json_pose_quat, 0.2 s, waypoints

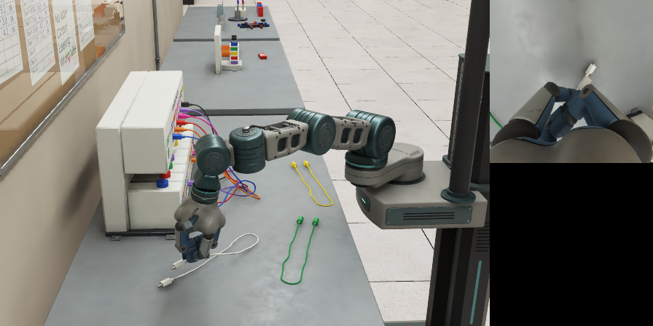R 638 444 60, 20 -4 -98, 47 -87 13, 0, tips 0 7 148, -23 0 93, 0 22 157, 16 0 122. Base. Camera 565 1698 789, -3 -93 -37, -100 4 -1
{"arm": {"position": [0.638, 0.444, 0.060], "rotation": [0.044, 0.963, 0.250, 0.090], "gripper": 0.000, "thumb": [0.000, 0.007, 0.148], "index": [-0.023, 0.000, 0.093], "middle": [0.000, 0.022, 0.157], "ring": [0.016, 0.000, 0.122]}, "base": [0.000, 0.000, 0.000]}

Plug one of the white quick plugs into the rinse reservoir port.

{"arm": {"rotation": [0.045, 0.963, 0.250, 0.091], "thumb": [0.000, 0.012, 0.142], "index": [-0.024, 0.000, 0.098], "middle": [0.000, 0.005, 0.148], "ring": [0.023, 0.000, 0.108]}}
